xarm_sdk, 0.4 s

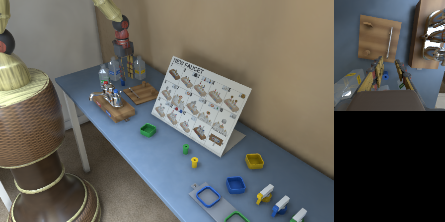R 557 -104 100, -2 -7 -100, -100 -7 2, 36. Base. Camera -114 -1239 809, 52 62 -59, 77 -64 0
arm.set_servo_cartesian([557.0, -103.8, 100.4, 178.8, -4.2, -86.0])
arm.set_gripper_position(235)
base.move(0.0, 0.0, 0.0)

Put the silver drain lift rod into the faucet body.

arm.set_servo_cartesian([565.7, -101.2, 63.9, 180.0, -5.3, -98.0])
